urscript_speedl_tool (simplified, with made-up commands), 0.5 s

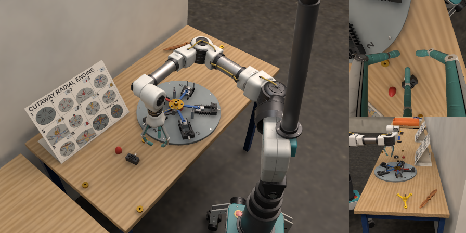R -83 1269 949, 1 100 0, -18 0 -98, 44, tips 0 -28 200, 25 14 200, -25 14 199. Base. Camera 1346, 0 76 65, 100 1 0

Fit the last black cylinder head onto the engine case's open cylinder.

speedl(in_tool([-0.151, 0.126, 0.037, 0.00, 0.00, 0.46]), a=5)
rq_move(190)
set_thumb([0.000, 0.000, 0.000])
set_index([0.000, 0.000, 0.000])
set_middle([0.000, 0.000, 0.000])
set_base([0.000, 0.000, 0.000])
